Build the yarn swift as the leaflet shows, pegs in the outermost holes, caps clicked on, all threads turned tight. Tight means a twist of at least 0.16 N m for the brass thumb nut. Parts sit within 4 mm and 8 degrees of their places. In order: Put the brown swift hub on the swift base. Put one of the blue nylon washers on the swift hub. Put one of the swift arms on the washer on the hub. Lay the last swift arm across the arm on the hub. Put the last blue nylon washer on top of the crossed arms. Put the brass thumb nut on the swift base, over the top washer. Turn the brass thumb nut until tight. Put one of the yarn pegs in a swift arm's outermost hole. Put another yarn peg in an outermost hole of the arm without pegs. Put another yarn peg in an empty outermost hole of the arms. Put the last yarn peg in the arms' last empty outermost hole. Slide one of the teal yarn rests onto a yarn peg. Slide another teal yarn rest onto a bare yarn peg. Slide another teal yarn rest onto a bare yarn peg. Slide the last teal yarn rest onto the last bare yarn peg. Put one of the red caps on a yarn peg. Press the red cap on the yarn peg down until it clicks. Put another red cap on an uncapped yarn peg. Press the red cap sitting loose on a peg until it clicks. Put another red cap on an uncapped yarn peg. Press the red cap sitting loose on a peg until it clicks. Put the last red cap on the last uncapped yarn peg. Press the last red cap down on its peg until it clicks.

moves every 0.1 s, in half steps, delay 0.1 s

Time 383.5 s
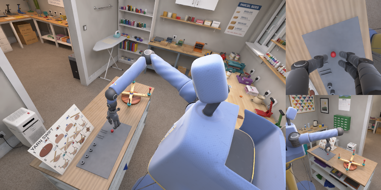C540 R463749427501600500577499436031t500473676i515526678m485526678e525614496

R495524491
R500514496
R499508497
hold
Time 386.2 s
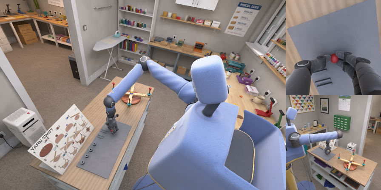C540 R461765426500600500577500437013t500482674i515516676m485518677e522624495

Rt500526487i500480492m500477490
Rm500476490
Ri500481492
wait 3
R502484496
R501466498500498500500
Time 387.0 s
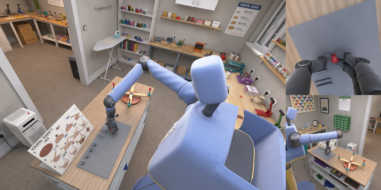C540 R461765426500600500577500437011t500483674i515515676m485518677e522624495

R505444509500496500500
R515428521500494500500
R525422543501488498500e547438528
R536428560499480497500e562436534
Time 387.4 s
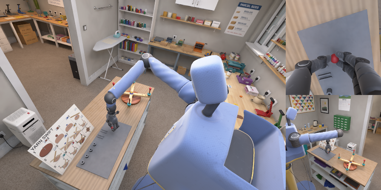C540 R463752430500600500580500440011t500483674i515515676m485518677e529613499

R541436573499476497500
R545444579500476496500
R544444581500476496500
R544444581500474496500e580452531
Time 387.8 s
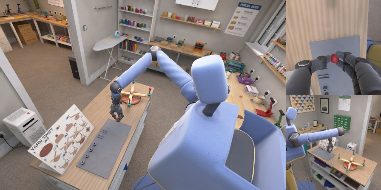C540 R471740445501600500588499453011t500483674i515515676m485518677e542604506

R543446579499474497500e575454523
R541444578501474498500
R544444577502474496500
R542444576500476496500
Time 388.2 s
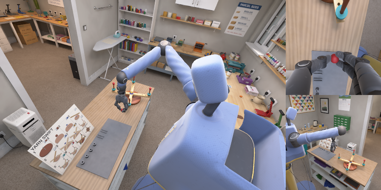C540 R480728463503600499596497471011t500483674i515515676m485518677e560593513

R540450571499480497500
R536456565501482498500e563474511
R532464554501486498500e548476505
R525470545501488498500
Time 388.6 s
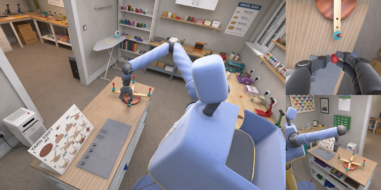C540 R489718480504600499599496488011t500483674i515515676m485518677e576586516

R521484533t500525488m500475489
R512494522
R506502511
R502504501
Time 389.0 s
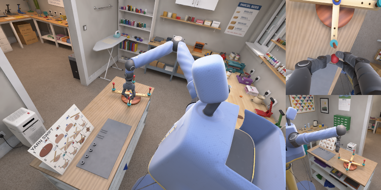C540 R494714488505600499600495493011t500483674i515515676m485518677e583584517

hold
hold
hold
hold
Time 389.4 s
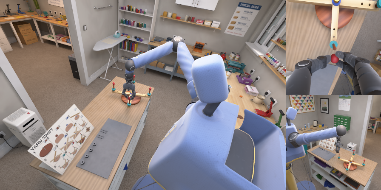C540 R494715489505600500600495493011t500483674i515515676m485518677e583585518

hold
hold
R501500498
R501500503
R502502510502500501500
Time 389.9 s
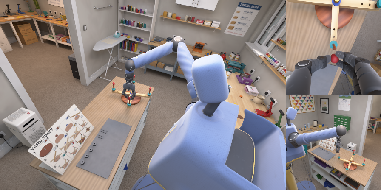C540 R494716489505600500600495493011t500483674i515515676m485518677e583585518

R505506515
R504508517504500500500
R503506519
R502504512502500501500
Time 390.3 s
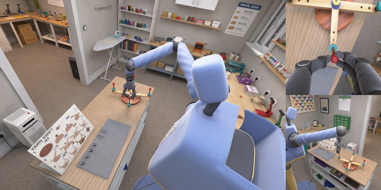C540 R494718494505600502600495493011t500483674i515515676m485518677e584586518

R502502505i500482493m500475488
R500502500502500501500
R501502498
R500504496
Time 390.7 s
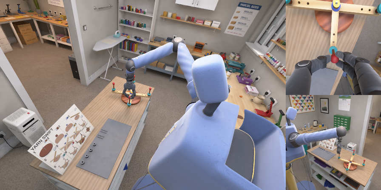C540 R494719495504600502600496493011t500483675i515515677m485518677e585587519

R500506496t500523489i500483493m500476489
R502508496t500521490i500485494m500478490
R502506496t500520491i500486495m500479491
R501502498t500519492i500487495
